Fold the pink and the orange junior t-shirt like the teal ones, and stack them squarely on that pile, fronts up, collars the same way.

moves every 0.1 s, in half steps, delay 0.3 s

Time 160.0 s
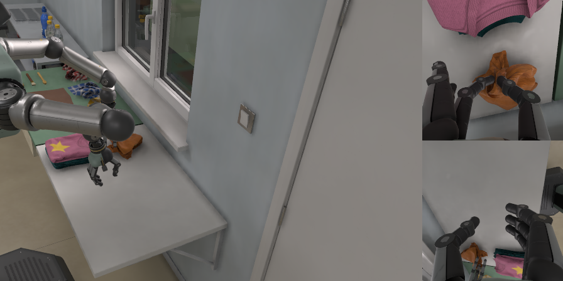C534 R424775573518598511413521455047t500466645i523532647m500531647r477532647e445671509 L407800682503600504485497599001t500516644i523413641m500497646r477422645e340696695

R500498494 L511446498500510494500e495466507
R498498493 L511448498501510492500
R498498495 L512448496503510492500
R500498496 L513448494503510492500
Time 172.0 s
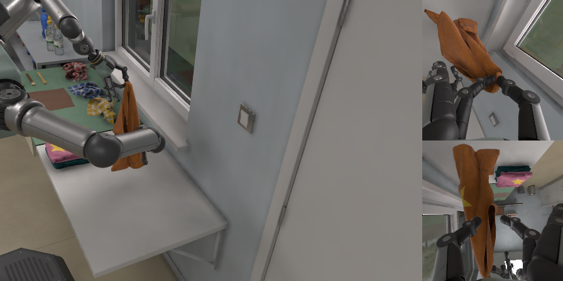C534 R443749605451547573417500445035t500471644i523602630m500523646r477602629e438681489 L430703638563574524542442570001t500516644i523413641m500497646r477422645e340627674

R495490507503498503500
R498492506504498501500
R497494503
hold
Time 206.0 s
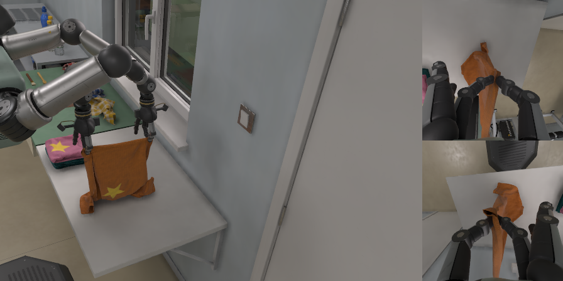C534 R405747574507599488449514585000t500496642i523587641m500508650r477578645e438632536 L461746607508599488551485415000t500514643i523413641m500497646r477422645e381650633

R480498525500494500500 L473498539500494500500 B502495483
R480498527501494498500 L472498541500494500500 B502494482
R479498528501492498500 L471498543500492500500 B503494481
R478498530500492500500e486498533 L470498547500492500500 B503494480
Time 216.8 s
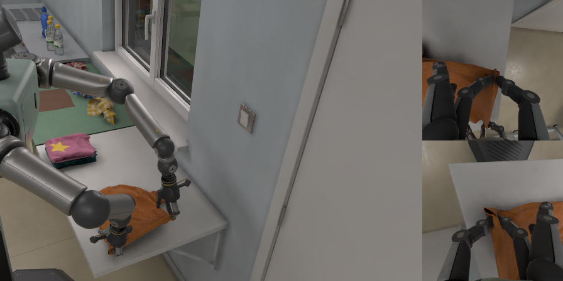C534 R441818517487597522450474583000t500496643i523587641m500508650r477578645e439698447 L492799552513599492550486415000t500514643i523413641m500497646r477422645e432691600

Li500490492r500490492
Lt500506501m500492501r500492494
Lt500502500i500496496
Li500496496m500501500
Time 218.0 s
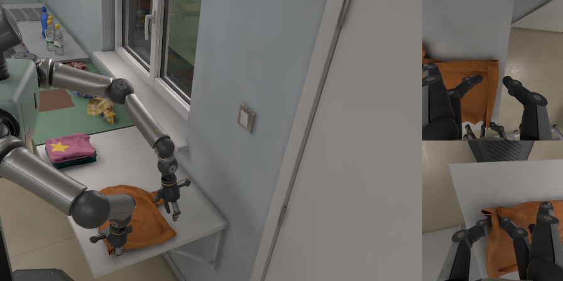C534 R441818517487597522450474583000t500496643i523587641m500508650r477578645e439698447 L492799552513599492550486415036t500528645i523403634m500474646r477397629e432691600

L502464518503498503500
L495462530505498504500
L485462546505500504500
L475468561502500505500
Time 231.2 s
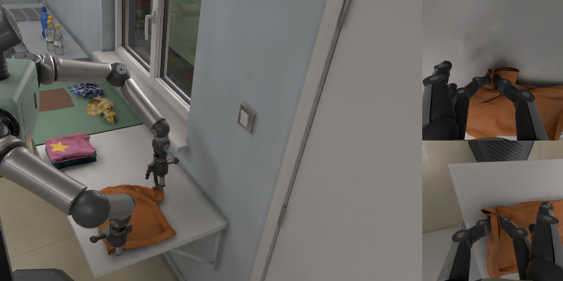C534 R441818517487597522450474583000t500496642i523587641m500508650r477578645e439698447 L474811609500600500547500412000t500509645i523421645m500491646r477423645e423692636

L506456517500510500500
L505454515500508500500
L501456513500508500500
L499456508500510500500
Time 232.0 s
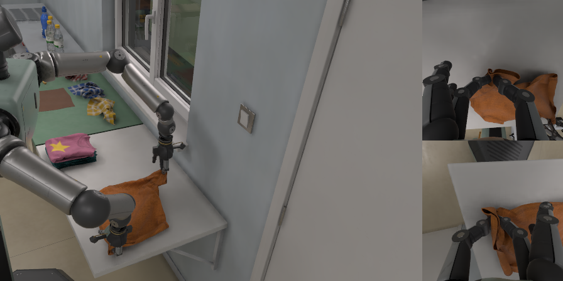C534 R441818517487597522450474583000t500496642i523587641m500508650r477578645e439698447 L478794615500600500534500406000t500509645i523421645m500491646r477423645e421679641

L497482501500502500500
L497490501500502500500
hold
hold
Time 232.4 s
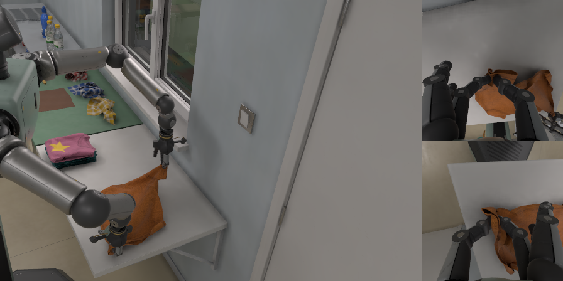C534 R441818517487597522450474583000t500496642i523587641m500508650r477578645e439698447 L478786616500600500530500405000t500509645i523421645m500491646r477423645e420674643

hold
hold
hold
hold
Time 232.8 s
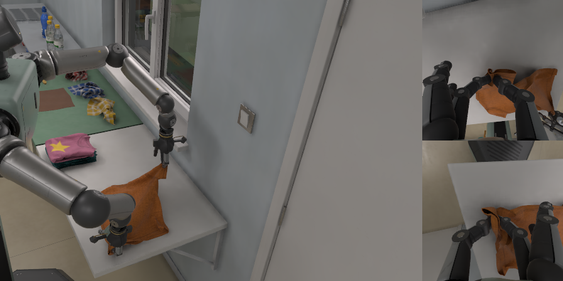C534 R441818517487597522450474583000t500496642i523587641m500508650r477578645e439698447 L478786617500600500529500404000t500509645i523421645m500491646r477423645e420674643

hold
hold
L503502497501502498500
L510508495
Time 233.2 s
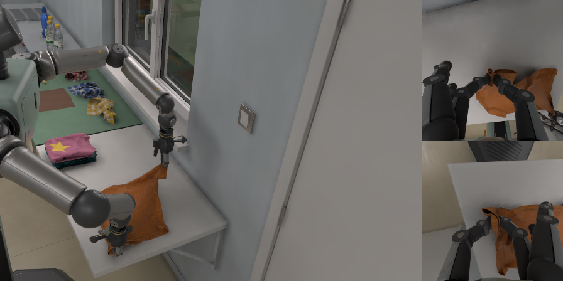C534 R441818517487597522450474583000t500496642i523587641m500508650r477578645e439698447 L478786616500600500529500404000t500509645i523421645m500491646r477423645e420674643

L517514494503504497500
L522518491504506495500
L528526489505508493500e517534472
L531532486505508493500e517542466
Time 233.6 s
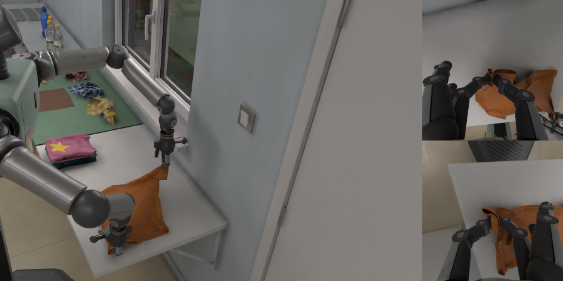C534 R441818517487597522450474583000t500496642i523587641m500508650r477578645e439698447 L480787616501600500528500404000t500509645i523421645m500491646r477423645e421675642

L531538490505508493500
L531540492505510491500
L527542497505510491500
L524542498505510491500
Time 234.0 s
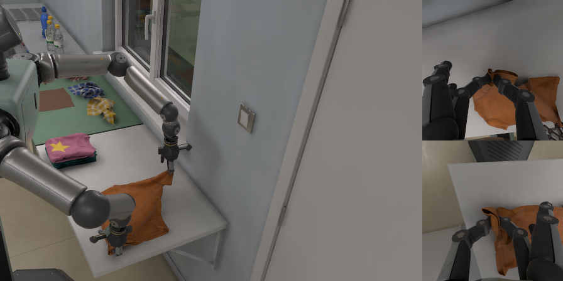C534 R441818517487597522450474583000t500496642i523587641m500508650r477578645e439698446 L487794613505600503523502403000t500509645i523421645m500491646r477423645e424680637

L522546499505510493500
L520546499505508493500
L516540502505506493500
L512532502504506495500e499544474
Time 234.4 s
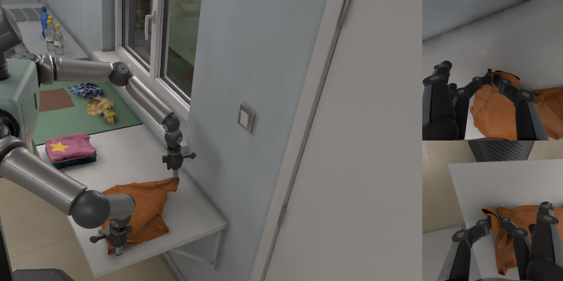C534 R441818517487597522450474583000t500496642i523587641m500508650r477578645e439698446 L493803613510599507515505401000t500509645i523421645m500491646r477423645e427687630

L506524502501506496500
L500518504
L501508503501502498500
hold
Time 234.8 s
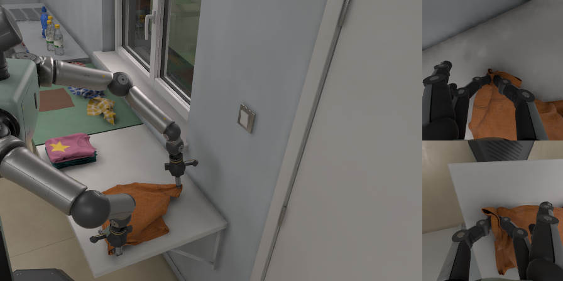C534 R441818517487597522450474583000t500496642i523587641m500508650r477578645e439698447 L497811613514599509511507401000t500509645i523421645m500491646r477423645e427696623

hold
hold
hold
Rt500517490i500503498m500461472r500503499
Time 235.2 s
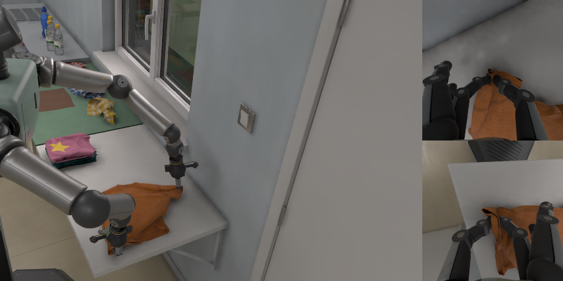C534 R441818517487597522450474583000t500496642i523587641m500508650r477578645e439698447 L498814613515598509509507401000t500509645i523421645m500491646r477423645e427698622

Rt500503497i500508494m500480486r500511495
Rt500487502i500513490m500504496r500520488
Rt500481503m500513497r500518488
Rt500479504i500510492m500514498r500515489
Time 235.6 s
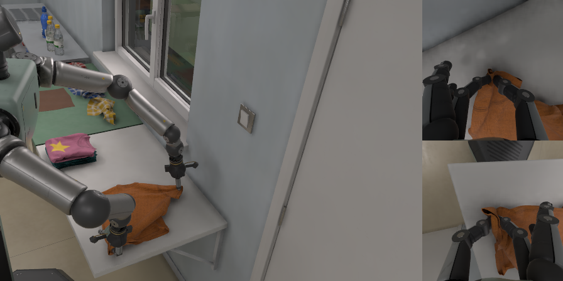C534 R441818517487597522450474583000t500496642i523588641m500508649r477579644e439698447 L498814613515598509509507401000t500509645i523421645m500491646r477423645e427698622

Ri500507494r500509493
Rt500494501i500504496m500506500
Ri500503497m500501500
hold
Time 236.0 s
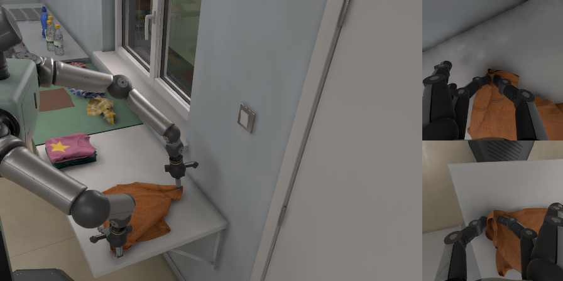C534 R441818517487597522450474583021t500480645i523599633m500519646r477599632e439698447 L498814613515598509509507401000t500509645i523421645m500491646r477423645e427698622

Rt500501500
Ri500503498
hold
R499498497504500501500i500503497
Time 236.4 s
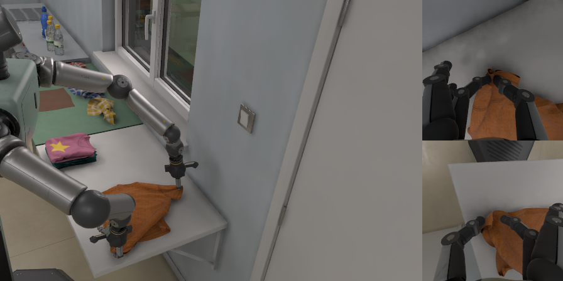C534 R441818517487597522450474583028t500476645i523600632m500522646r477602629e439698447 L498814613515598509509507401000t500509645i523421645m500491646r477423645e427698622

R501498492508502503500
R506498483511502506500i500501499
R510498474516500510500
R519490466516500508500
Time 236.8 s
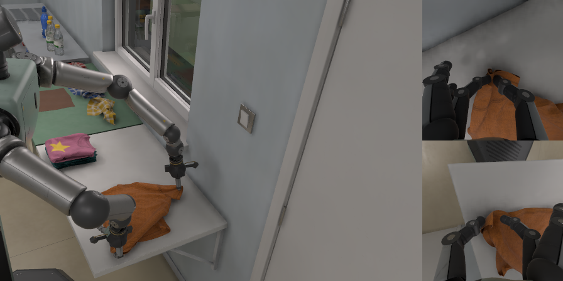C534 R441818517486596523450473582027t500477645i523602630m500522646r477602629e439698446 L498814613515598509509507401000t500509645i523421645m500491646r477423645e427698622

R529474457
R535456464498500499500
R535440479489500494500
R534436500484504492500
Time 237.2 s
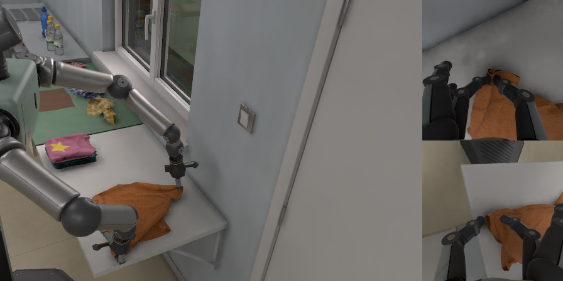C534 R444816511481592533453462579027t500477645i523603629m500522646r477602629e435697439 L498814613515598509509507401000t500509645i523421645m500491646r477423645e427698622

R532442516481514493500e522460527
R529452526481522495500e525470537
R526460529482526496500e522476538
R521466529485528494500
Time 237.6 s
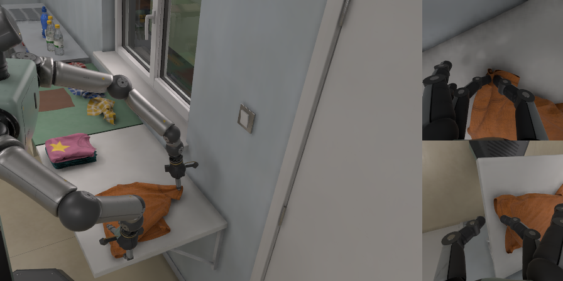C534 R453804507486595526453470583027t500477645i523603629m500522646r477602629e435689436 L498814613515598509509507401000t500509645i523421645m500491646r477423645e427698622

R519470528484530496500
R521474529486532497500
R522474532486532497500
R521476529488530498500
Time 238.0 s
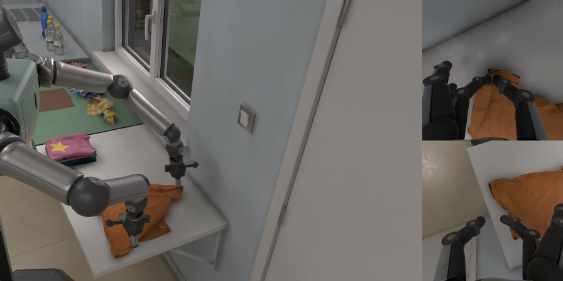C534 R458797512492598517468481593027t500477645i523603629m500522646r477602629e439684443 L498814613515598509509507401000t500509645i523421645m500491646r477423645e427698622

R521478531488532498500
R521482531490532498500
R520482533490532498500
R522486534492532497500
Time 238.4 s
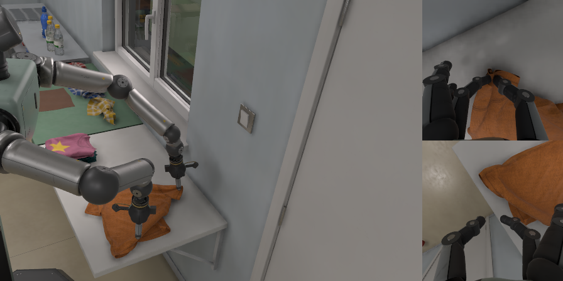C534 R464791519498600508493492599027t500477645i523603629m500522646r477602629e443682452 L498814613515598509509507401000t500509645i523421645m500491646r477423645e427698622

R524490534494532498500e512502554
R525494535498534499500e511504551
R527494538500534500500
R524498539500532500500
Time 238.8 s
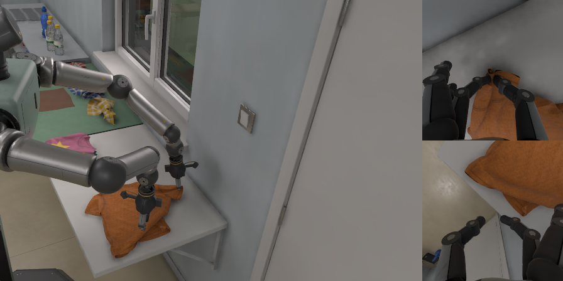C534 R469788526500600501518499598027t500477645i523603629m500522646r477602629e446682463 L498814613515598509509507401000t500509645i523421645m500491646r477423645e427698622

R524500539500532500500
R524498539500534500500
R524496539501534498500
R522498538501534498500
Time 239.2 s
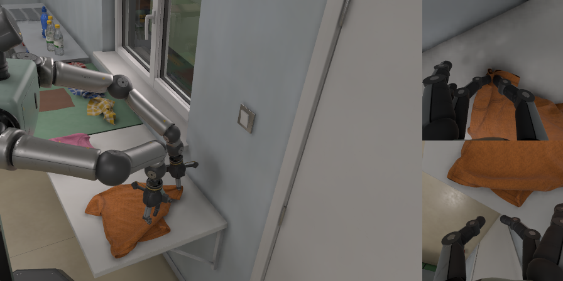C534 R475788535500600500542500591027t500477645i523603629m500522646r477602629e448683473 L498814613515598509509507401000t500509645i523421645m500491646r477423645e427698623

R522498538500532500500
R520498539500532500500
R520498539500534500500
R518498537501530498500
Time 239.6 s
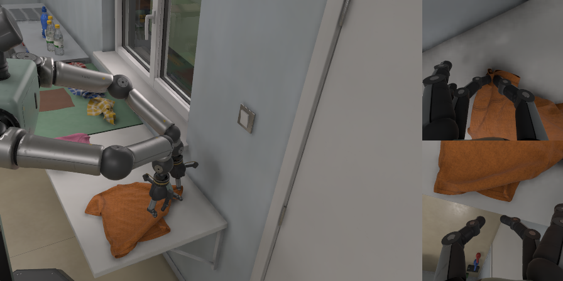C534 R481787543500600501564500577027t500477645i523603629m500522646r477602629e448686482 L498814613515598509509507401000t500509645i523421645m500491646r477423645e427698623

R514496531501526498500
R511498523500520500500
R507498515500514500500
R504498508501510498500
